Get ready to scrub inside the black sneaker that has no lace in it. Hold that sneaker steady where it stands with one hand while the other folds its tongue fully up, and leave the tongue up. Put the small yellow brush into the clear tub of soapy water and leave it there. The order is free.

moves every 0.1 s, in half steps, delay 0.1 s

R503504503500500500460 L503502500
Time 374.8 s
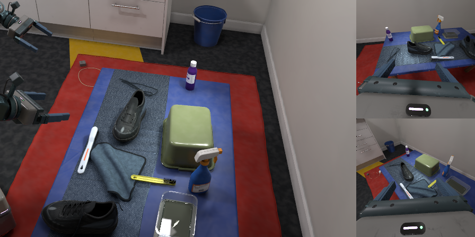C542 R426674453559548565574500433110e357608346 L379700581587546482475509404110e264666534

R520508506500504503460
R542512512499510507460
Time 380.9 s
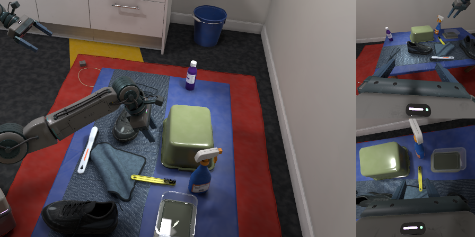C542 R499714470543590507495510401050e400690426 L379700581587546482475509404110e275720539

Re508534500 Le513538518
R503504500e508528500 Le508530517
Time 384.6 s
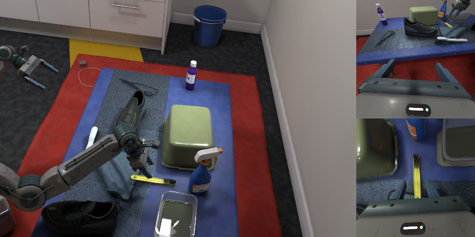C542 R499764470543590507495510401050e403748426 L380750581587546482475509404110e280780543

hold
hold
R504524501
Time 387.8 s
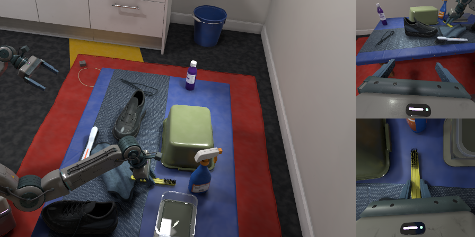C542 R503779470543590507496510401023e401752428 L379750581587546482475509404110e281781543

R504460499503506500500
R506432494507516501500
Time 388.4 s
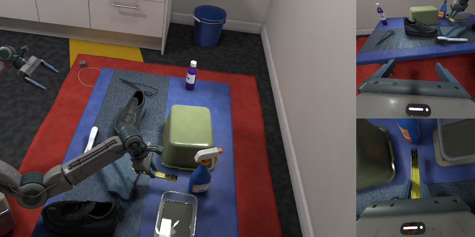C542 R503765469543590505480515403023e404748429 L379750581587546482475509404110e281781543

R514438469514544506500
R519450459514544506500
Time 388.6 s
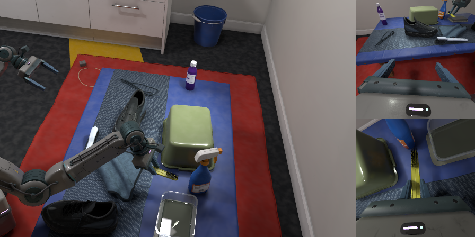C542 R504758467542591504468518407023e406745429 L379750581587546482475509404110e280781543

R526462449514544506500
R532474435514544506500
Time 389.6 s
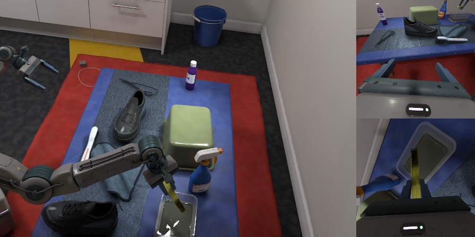C542 R518752438535594498420529448023e415729421 L379750581587546482475509404110e280781543

R524506448507526501500
R516506470
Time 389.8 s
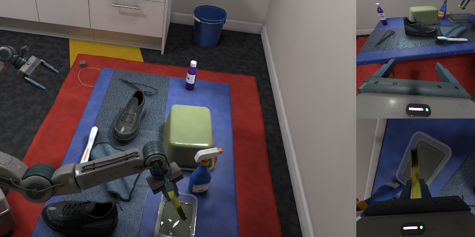C542 R520752432534594498415530458023e416726420 L379750581587546482475509404110e280781543

hold
hold
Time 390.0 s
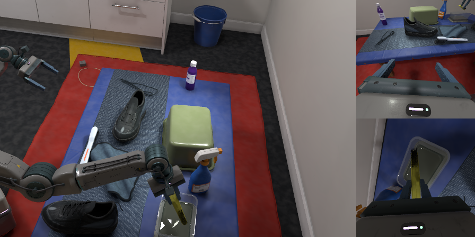C542 R521753430534594497413530461023e417724420 L379750581587546482475509404110e280781543

hold
hold
hold
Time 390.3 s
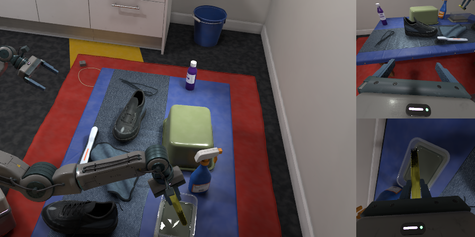C542 R522753430534594497413530462023e417723420 L379750581587546482475509404110e280781543

R504504499
hold
R506504500
hold
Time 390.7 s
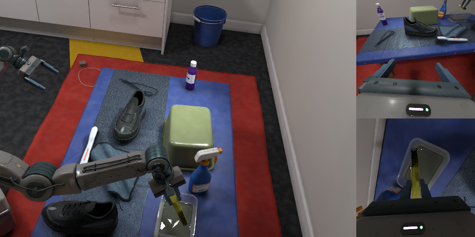C542 R522753430534594497413530462023e417723420 L379750581587546482475509404110e280781543

hold
hold
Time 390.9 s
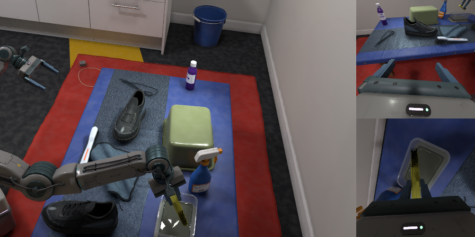C542 R522753430534594497413530462023e417723420 L379750581587546482475509404110e280781543

R506528494
R509550492
R510568487501500501500
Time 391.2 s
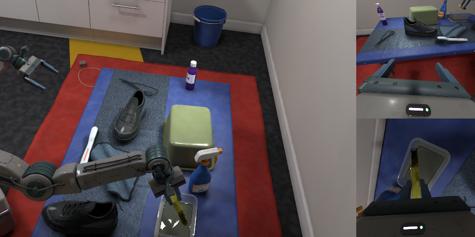C542 R522753430534594497413531462023e417723420 L379750581587546482475509404110e280781543

R509570489
R507564490
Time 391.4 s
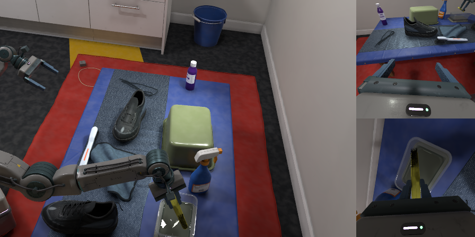C542 R523758429534594497413530462023e417724420 L379750581587546482475509404110e280781543

R507560493
R507556493
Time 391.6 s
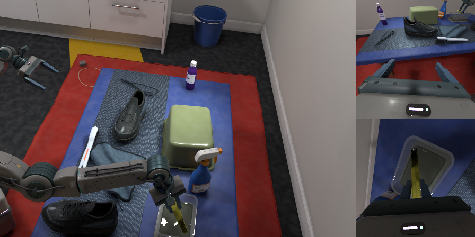C542 R523763428534594497413530462023e417725420 L379750581587546482475509404110e280781543

R507552493
R506538494
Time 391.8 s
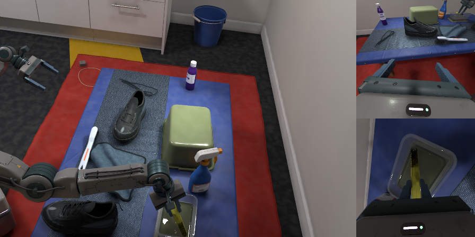C542 R523768427534594497413530462023e416725420 L379750581587546482475509404110e280781543

hold
hold
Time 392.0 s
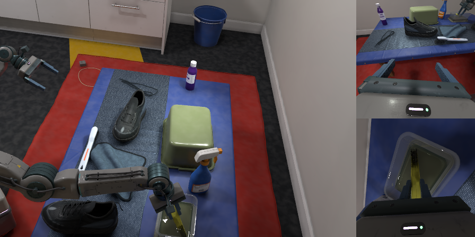C542 R524770427534594498413531462023e416725421 L379750581587546482475509404110e280781543

hold
R501516499499500501516
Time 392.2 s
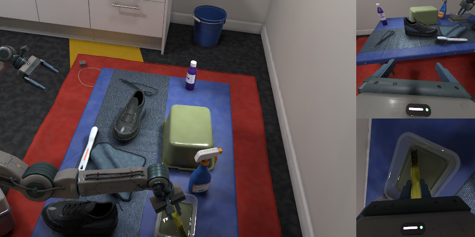C542 R524770427534594498413531462023e416725421 L379750581587546482475509404110e280781543

hold
hold
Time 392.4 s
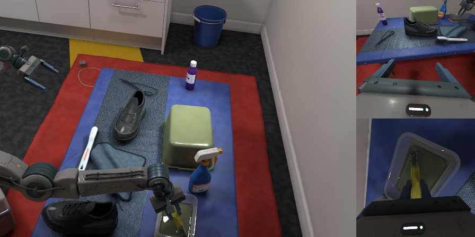C542 R524770427534594498413531462023e416725421 L379750581587546482475509404110e280781543

hold
hold
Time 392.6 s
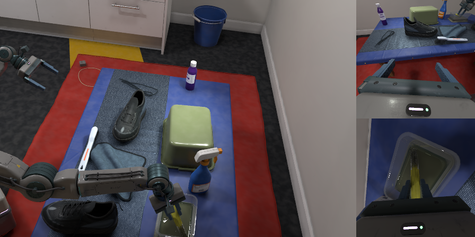C542 R523771427534594497413531462037e416726421 L379750581587546482475509404110e280781543

hold
R504498499
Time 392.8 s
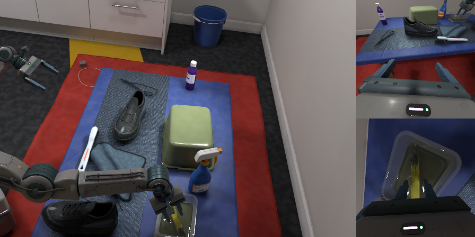C542 R524772427534594497413530462039e416726421 L379750581587546482475509404110e280781543

R501486499
R497464500
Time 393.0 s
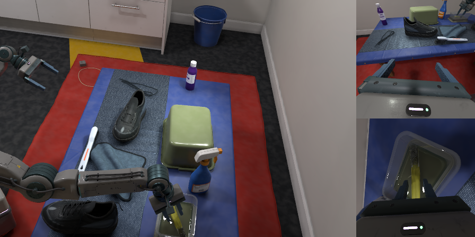C542 R523772426534594497413530462039e416726421 L379750581587546482475509404110e280781543

R490434501
R487412501
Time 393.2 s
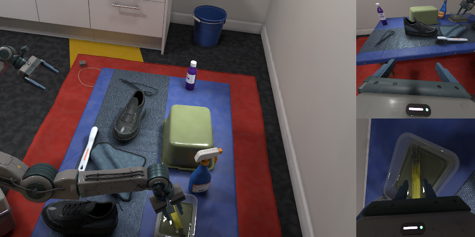C542 R523770426534594497413530462039e416726420 L379750581587546482475509404110e280781543

R484398501
R484396501
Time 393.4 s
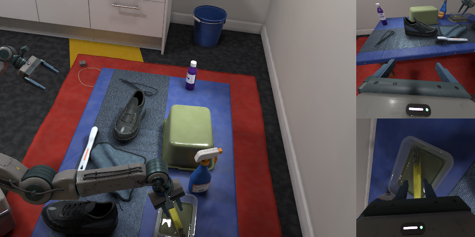C542 R522763427534594497413530462039e416726418 L379750581587546482475509404110e280781543

R487412501
R490434501
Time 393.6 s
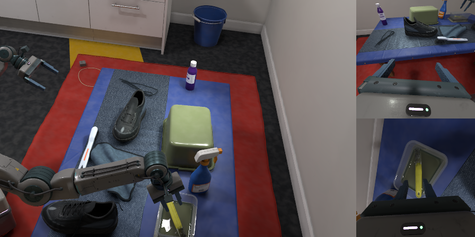C542 R521754427534594497413531462039e416725417 L379750581587546482475509404110e280781543

R496464501
R500484500
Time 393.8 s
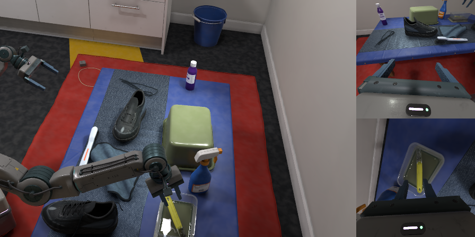C542 R519747427534594497413530462039e416723416 L379750581587546482475509404110e280781543

hold
hold
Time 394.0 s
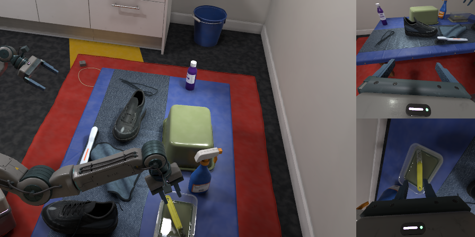C542 R519745427534594497413530462039e417723416 L379750581587546482475509404110e280781543

hold
R493504524499496501540 L521502499497502497460
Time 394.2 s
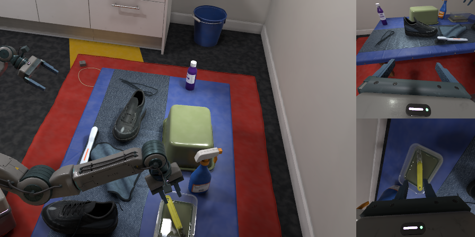C542 R519745427534594497413530462039e417723416 L379750581587546482475509404110e280781543

R481502552496490501540 L544502496493502493460
R467504592491484503540 L575500496487504487460
